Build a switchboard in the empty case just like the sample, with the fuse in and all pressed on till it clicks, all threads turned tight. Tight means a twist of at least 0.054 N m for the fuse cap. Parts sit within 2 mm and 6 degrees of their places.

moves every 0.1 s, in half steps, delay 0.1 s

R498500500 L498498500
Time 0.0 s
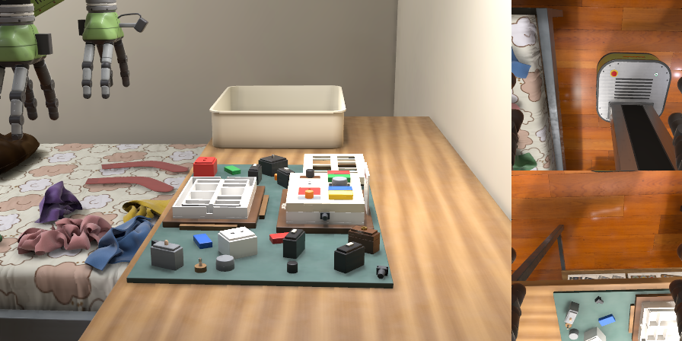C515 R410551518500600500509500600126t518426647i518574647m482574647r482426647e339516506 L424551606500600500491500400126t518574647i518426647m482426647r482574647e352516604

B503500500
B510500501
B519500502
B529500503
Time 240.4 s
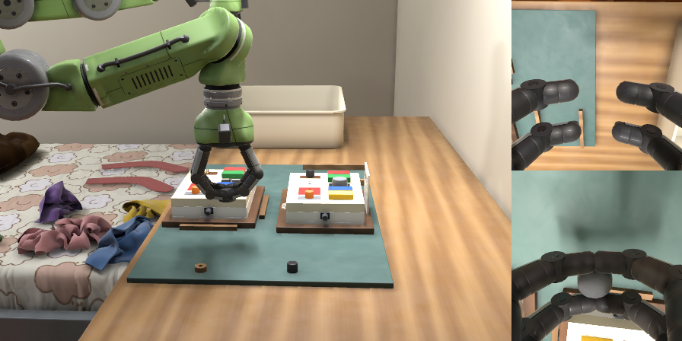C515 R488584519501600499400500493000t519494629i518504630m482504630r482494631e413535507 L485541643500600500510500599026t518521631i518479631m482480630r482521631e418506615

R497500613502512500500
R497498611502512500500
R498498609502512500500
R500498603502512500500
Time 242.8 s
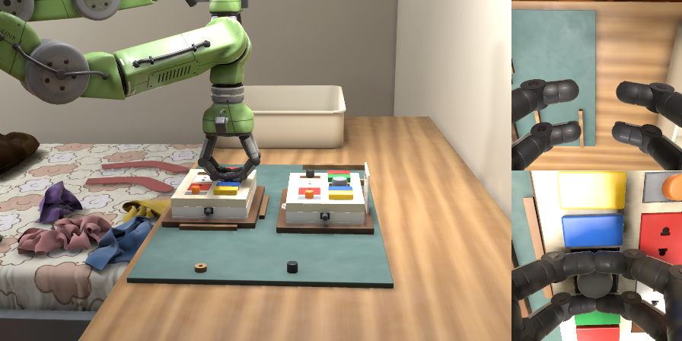C515 R488590562500600500401500510000t519494629i518504630m482504630r482494631e420533525 L485541643500600500510500599026t518521631i518479631m482480630r482521631e418506615

hold
Rt500510494i500483489m500483489r500518488
R498506498t500512492i500480485m500480485r500522484
R498512498t500513491i500479484m500479484
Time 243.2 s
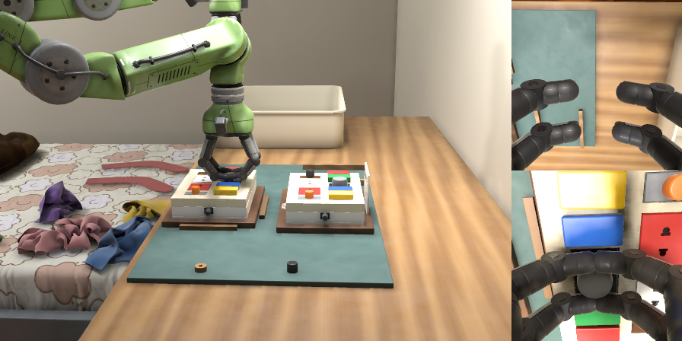C515 R488590562500600500401500510000t519494629i518504630m482504630r482494631e420533525 L485541643500600500510500599026t518521631i518479631m482480630r482521631e418506615

R496516498
R496520496
R496520496r500522484
hold
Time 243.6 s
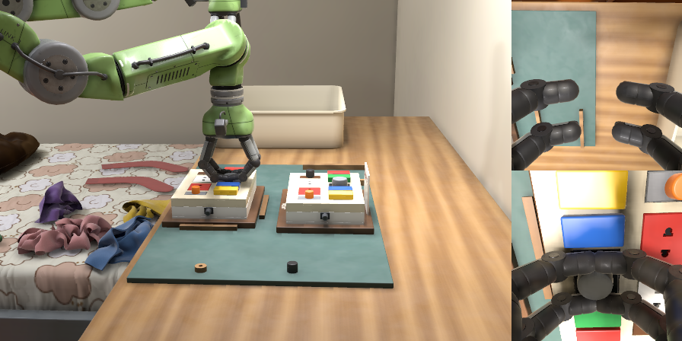C515 R488591562501600500401501510000t519494629i518504630m482504630r482494630e420533525 L484541643500600500510500599026t518521631i518479631m482480630r482521631e418506615

R498512496
R496504496
R496498496
R498492496
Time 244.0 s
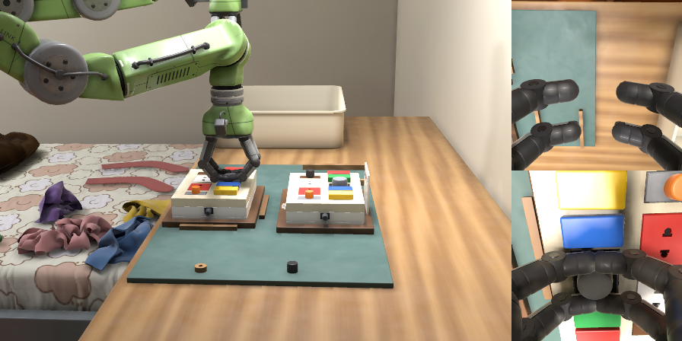C515 R488591562500600500401500510000t519494629i518504630m482504630r482494630e420533525 L485541643500600500510500599026t518521631i518479631m482480630r482521631e418506615

R498492498
hold
hold
R498494498
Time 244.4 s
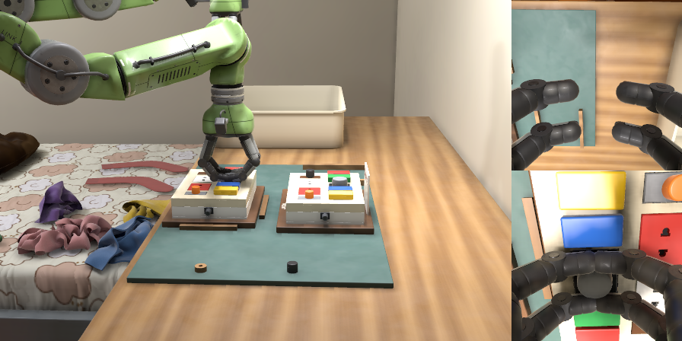C515 R488590562500600500401500510000t519494629i518504630m482504630r482494630e420533525 L485541643500600500510500599026t518521631i518479631m482480630r482521631e418506615

hold
Rt500507495i500487490m500487490r500514490
Rt500496500i500502497m500502497r500499497
Rt500489501i500513500m500513500r500488500
Rt500488502i500514501m500513501r500487501
Ri500513501m500511502r500488501
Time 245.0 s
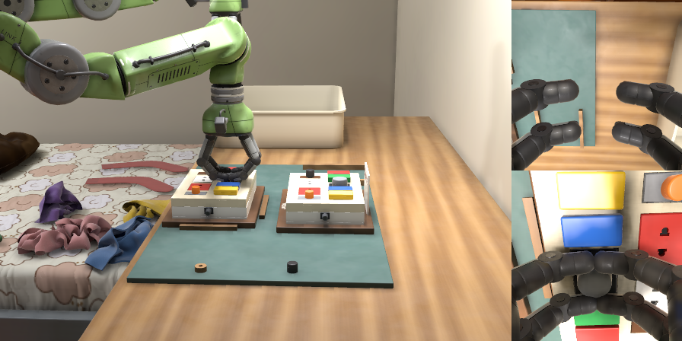C515 R488590562500600500401500510001t519490629i518507629m482508629r482492629e420533524 L485541643500600500510500599026t518521631i518479631m482480630r482521631e418506615

Ri500506501r500495501
hold
hold
hold
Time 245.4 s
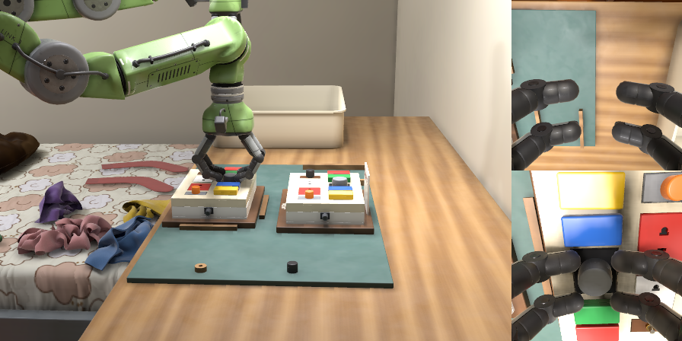C515 R488589562500600500401500510021t519481631i518519631m482518631r482481631e420533525 L485541643500600500510500599026t518521631i518479631m482480630r482521631e418506615

R498500498
R498502498
R498502498
hold
hold
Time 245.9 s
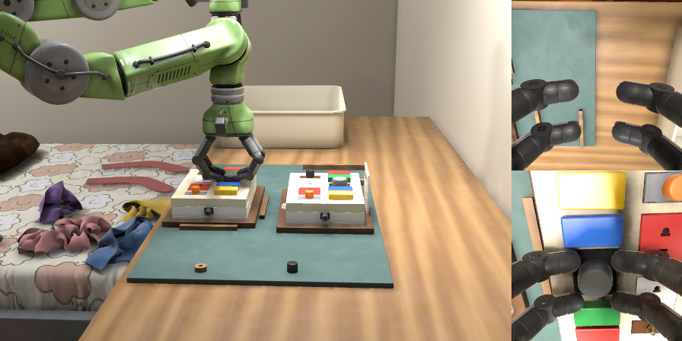C515 R488590562500600500401500510021t519481631i518519631m482518631r482481631e420533525 L485541643500600500510500599026t518521631i518479631m482480630r482521631e418506615

R498486498t499498500i500502500m500502500r500498500
R499470492500498500500
R506464467502490500500i500502500m500502500
R517468438504480500500
R524480413506474499500
